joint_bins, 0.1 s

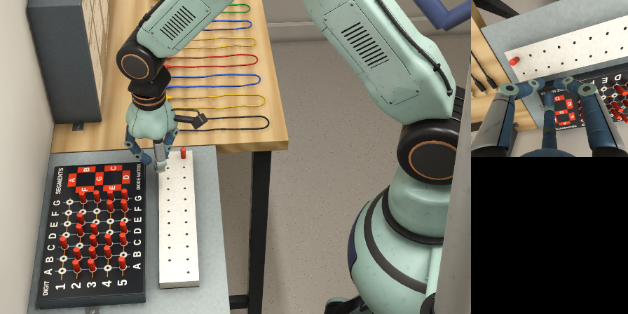R joints 1 28 106 1 39 -68, 469 -7 71, 0 1 -100, 40 92 0, 18, tips 0 -18 146, 14 8 146, -14 8 146. Torso joints 288. Base. Camera 57 838 1036, 20 -67 -72, -96 -29 1

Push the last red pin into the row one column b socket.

136 127 133 130 125 119 32 128 128 128 128 128 128 128 128 128 128 128 128 128
